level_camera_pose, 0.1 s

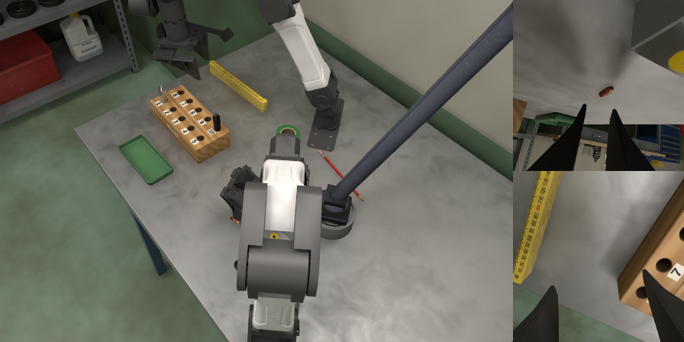R -142 715 899, 7 100 1, -21 3 -98, 75. L -36 801 505, -65 70 28, -39 1 -92, 22. Camera 833, 0 79 61, 100 0 0
R465679475507600501479503402075 L491700376435570528461501408022

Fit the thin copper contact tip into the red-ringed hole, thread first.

L490703376435571528461500408022
